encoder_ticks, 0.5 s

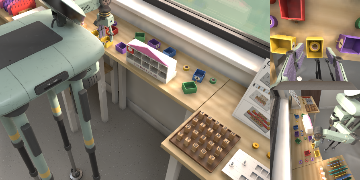R joints -95 103 73 111 72 100 153, 576 260 956, 1 0 -100, 12 -99 0, 62. Torso joints 613. Base. Camera -265 -789 1862, 51 48 -71, 70 -71 2
972,3221,2875,3312,2863,3189,3784,62,613,0,0,2048

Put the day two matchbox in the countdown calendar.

890,3177,2850,3412,2906,3131,3774,62,613,0,0,2048
